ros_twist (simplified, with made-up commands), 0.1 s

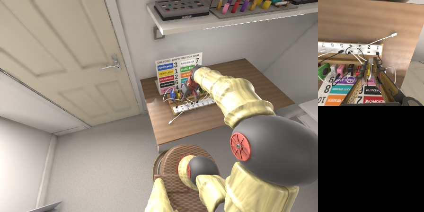R 490 12 167, 14 6 -99, -38 93 0, 15. Base. Camera 41 192 812, 51 0 -86, 1 -100 0

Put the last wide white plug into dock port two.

twist: {linear: {x: 0.021, y: -0.009, z: -0.123}, angular: {x: 0.08, y: -0.01, z: -0.20}}
gripper: {position: 0.006}
cmd_vel: {linear: {x: 0.000, y: 0.000}, angular: {z: 0.00}}
